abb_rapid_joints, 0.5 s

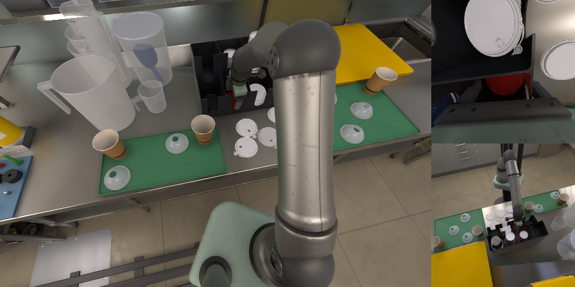R joints -30 40 -2 91 3 37 85, 577 299 65, 18 11 -98, -83 -52 -21, 98. Torso joints 497. Base. Head 20 60. Camera -6 173 671, 47 17 -87, 35 -94 0
MoveAbsJ [-30.2,40.1,-1.9,91.4,2.9,36.6,84.8], vmax, fine, tool0;
g_MoveTo 98.0;
Set_torso [496.8];
Set_base [0.0,0.0,0.0];
Set_head [20.3,60.3];

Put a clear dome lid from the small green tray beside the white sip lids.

MoveAbsJ [-30.3,37.5,-2.1,91.9,2.9,38.9,84.8], vmax, fine, tool0;
g_MoveTo 97.9;
Set_base [0.1,0.0,0.0];
